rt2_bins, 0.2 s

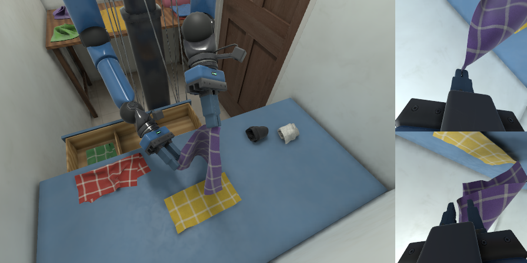R 583 -96 915, 89 36 -28, -45 77 -45, 26. L 613 -10 1099, 81 -17 -56, -19 83 -53, 2. Base. Camera 860 -170 1444, -55 27 -79, 41 91 2

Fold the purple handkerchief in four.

0 128 128 128 128 128 128 184 128 128 128 128 128 128 255 128 128 128
